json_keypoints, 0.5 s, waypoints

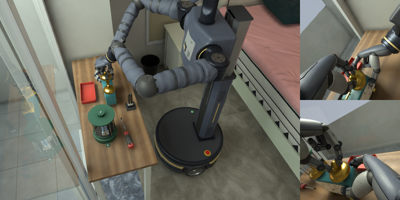R 566 -68 88, -9 88 -46, 99 10 0, 52, tips 16 13 124, 24 80 125, 7 80 125, -10 43 56, -22 42 51. L 565 -53 154, 0 0 -100, -90 44 0, 13, tips 16 -31 124, 25 -59 126, 6 -60 125, -10 -42 56, -22 -42 51. Base. Camera 517 990 1124, -13 -63 -77, -98 18 1
{"right": {"points": [577.6, -173.7, 143.7, 530.6, -71.8, 88.0, 602.4, -64.2, 88.0], "thumb": [15.6, 13.3, 124.4], "index": [24.3, 80.5, 125.4], "middle": [6.8, 80.4, 125.0], "ring": [-9.9, 42.8, 56.2], "little": [-21.9, 41.8, 50.8]}, "left": {"points": [565.6, -52.8, 274.1, 550.3, -45.9, 154.1, 580.4, -60.7, 154.1], "thumb": [16.3, -30.9, 124.5], "index": [24.8, -58.7, 125.9], "middle": [5.9, -60.1, 125.5], "ring": [-10.4, -42.4, 55.8], "little": [-22.0, -42.0, 50.6]}, "base": [0.0, 0.0, 0.000]}

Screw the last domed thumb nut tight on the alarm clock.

{"right": {"points": [577.7, -173.9, 143.1, 537.9, -71.2, 87.4, 595.2, -65.1, 87.3], "thumb": [16.1, 43.1, 117.4], "index": [23.1, 66.2, 123.7], "middle": [6.5, 64.5, 121.1], "ring": [-10.0, 43.1, 56.1], "little": [-21.5, 41.8, 50.7]}, "left": {"points": [567.3, -54.3, 274.1, 550.9, -66.3, 154.2, 582.7, -42.4, 154.0], "thumb": [15.2, -29.2, 124.5], "index": [24.2, -64.2, 125.7], "middle": [6.0, -64.1, 125.5], "ring": [-9.9, -40.2, 60.5], "little": [-21.5, -40.3, 55.3]}, "base": [0.2, 0.0, 0.000]}
